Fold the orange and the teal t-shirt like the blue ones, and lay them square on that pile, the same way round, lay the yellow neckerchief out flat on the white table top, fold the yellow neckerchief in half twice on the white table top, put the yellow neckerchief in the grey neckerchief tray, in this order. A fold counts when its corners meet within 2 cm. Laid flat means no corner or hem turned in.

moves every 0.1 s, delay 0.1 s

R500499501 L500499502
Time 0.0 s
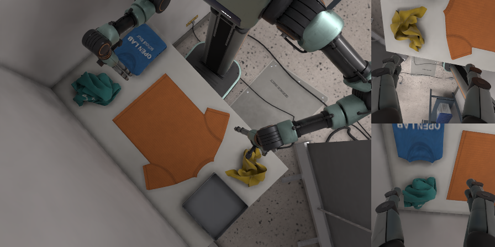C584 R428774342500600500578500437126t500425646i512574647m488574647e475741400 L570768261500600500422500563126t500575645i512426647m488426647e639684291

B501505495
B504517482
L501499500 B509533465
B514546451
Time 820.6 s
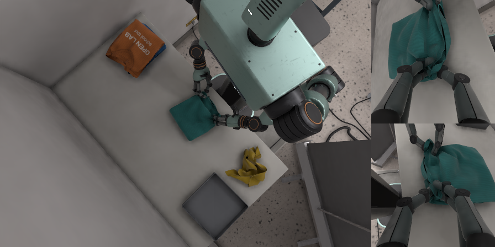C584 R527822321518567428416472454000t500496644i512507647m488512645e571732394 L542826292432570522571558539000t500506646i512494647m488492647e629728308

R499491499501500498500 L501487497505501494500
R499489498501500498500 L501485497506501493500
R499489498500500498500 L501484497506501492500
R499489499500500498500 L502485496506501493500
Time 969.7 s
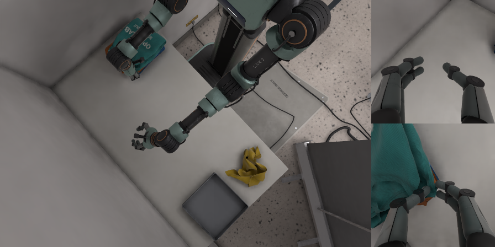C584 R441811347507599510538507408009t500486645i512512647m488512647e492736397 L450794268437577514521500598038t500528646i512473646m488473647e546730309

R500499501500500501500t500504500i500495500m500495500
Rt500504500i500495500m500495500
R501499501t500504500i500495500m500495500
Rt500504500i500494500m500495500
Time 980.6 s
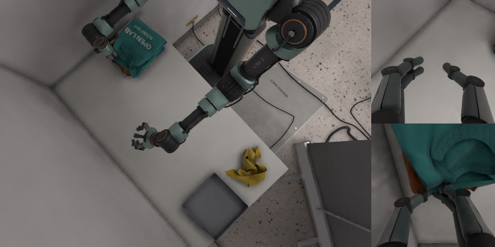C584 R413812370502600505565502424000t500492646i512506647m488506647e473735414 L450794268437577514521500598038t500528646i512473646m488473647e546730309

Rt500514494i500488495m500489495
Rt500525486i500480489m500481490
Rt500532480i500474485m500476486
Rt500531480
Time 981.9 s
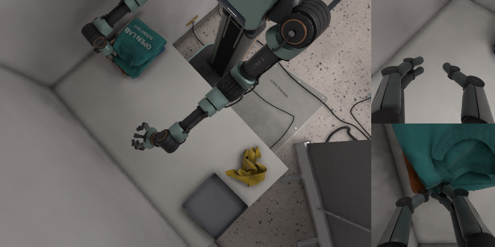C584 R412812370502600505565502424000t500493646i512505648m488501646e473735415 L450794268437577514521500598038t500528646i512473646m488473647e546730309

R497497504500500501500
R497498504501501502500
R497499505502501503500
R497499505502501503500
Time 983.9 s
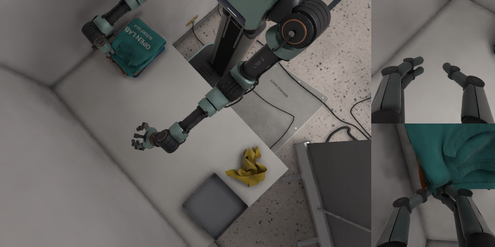C584 R408812374495599509562511422003t500489644i512510646m488509645e473735416 L450794268437577514521500598038t500528646i512473646m488473647e546730309

R500499501t500496501i500504501m500505501
R500499502m500500501
Rt500501500
Rt500501500i500499500
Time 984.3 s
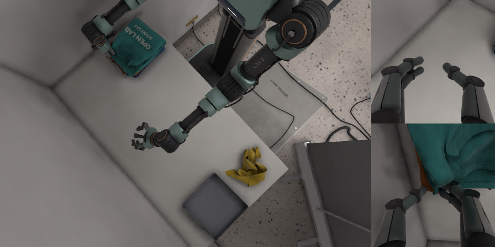C584 R408812375495599509562511422024t500479645i512520647m488520647e473735416 L450794268437577514521500598038t500528646i512473646m488473647e546730309

R500498499m500499500
R499497498
R497495497
R497493497
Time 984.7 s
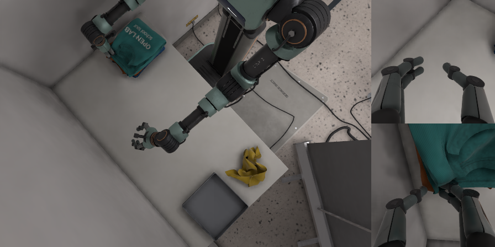C584 R407812374495599509562511422022t500480645i512519647m488519647e472735416 L450794268437577514521500598038t500528646i512473646m488473647e546730309

R496491497
R497489497
R498486497
R499483498
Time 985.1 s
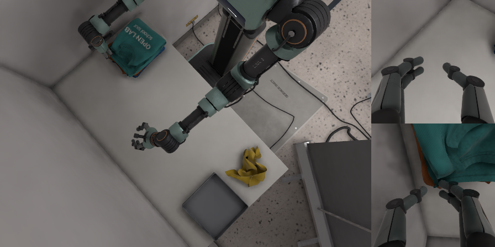C584 R405809373495599509562511422022t500480645i512519647m488519647e471734415 L450794268437577514521500598038t500528646i512473646m488473647e546730309

R501481500
R503482502
R505484504
R506487505
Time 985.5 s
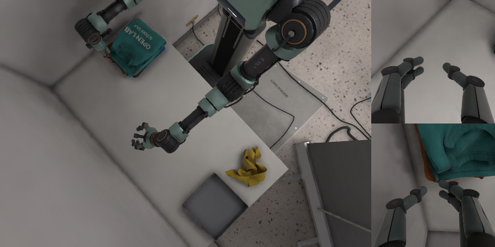C584 R405802372495599509562511422022t500480645i512519647m488519647e471735416 L450794268437577514521500598038t500528646i512473646m488473647e546730309

R506490505
R504493504
R503496502
hold
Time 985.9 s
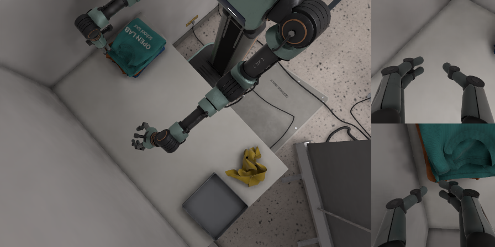C584 R407798374495599509562511422022t500480645i512519647m488519647e472735419 L450794268437577514521500598038t500528646i512473646m488473647e546730309

hold
hold
R503499501500499500500t500495500i500505500m500505500
R505499501
R509500502499498498500
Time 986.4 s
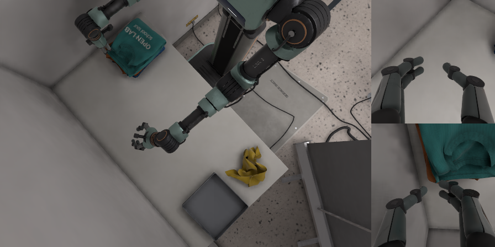C584 R407798374495599509562511423023t500479645i512520647m488520647e472735419 L449794268437577514521500598038t500528646i512473646m488473647e546730309

R511500502498498498500
R513501502497497497500
R513501502497497497500
R512502503497497497500
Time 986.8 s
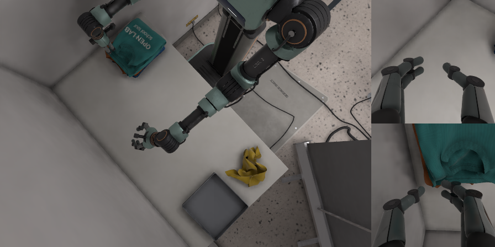C584 R411798375497600507565507424032t500475645i512524647m488524647e474736422 L450794268437577514521500598038t500528646i512473646m488473647e546730309

R511504503497496497500
R511507504497496497500
R509508503497497497500
R506510504
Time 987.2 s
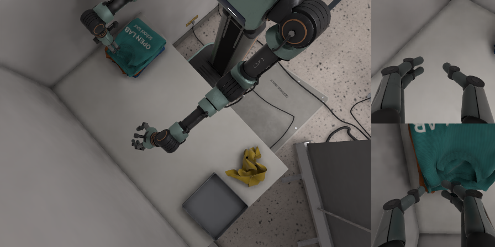C584 R416800376501600503569501428032t500475645i512524647m488524647e476736426 L450794268437577514521500598038t500528646i512473646m488473647e546730309

R504511503500499499500
R503511502
R502510501
R502508501
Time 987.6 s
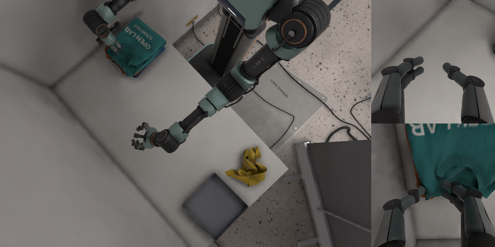C584 R418805377504600502570499429032t500475645i512524647m488524647e477736426 L450794268437577514521500598038t500528646i512473646m488473647e546730309

R502505500
R501502500
hold
hold
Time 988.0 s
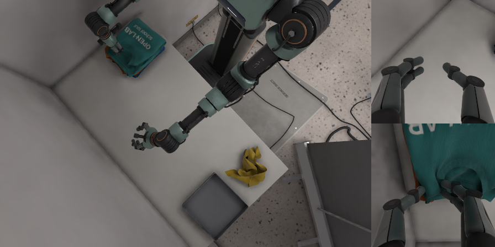C584 R418808377504600502570499429032t500475645i512524647m488524647e477736425 L450793268437577514521500598038t500528646i512473646m488473647e546730309

hold
R501500501t500505500i500494500m500494500
R501502501
R501503501m500494500
R501503501t500505500i500494499m500494499
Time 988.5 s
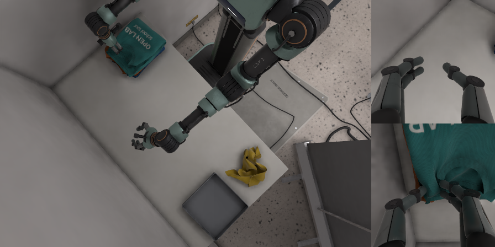C584 R418808377503600502570499429024t500479645i512520647m488520647e477736426 L450794268437577514521500598038t500528646i512473646m488473647e546730309

R500501501t500505500i500494499m500494499
Rt500505500i500494500m500494500
R500499501t500505500i500495500m500495500
Rt500505500i500495500m500495500
